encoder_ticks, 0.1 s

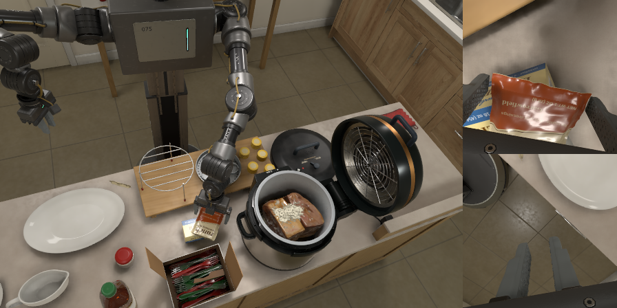R joints 145 64 -132 132 -83 22 88, 368 -423 351, 0 0 -100, 89 -46 0, 22. L joints 79 -3 -109 38 -62 5 104, 665 71 67, 13 -7 -99, 52 85 1, 110. Torso joints 928. Base. Camera 1152 -90 1245, -52 21 -82, 24 97 10
3697,2773,551,3546,1105,2301,3054,22,2950,2009,804,2477,1346,2107,3230,110,928,0,0,2048

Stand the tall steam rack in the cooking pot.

3697,2773,551,3546,1105,2301,3055,22,2957,2013,809,2488,1339,2104,3234,110,929,0,0,2048
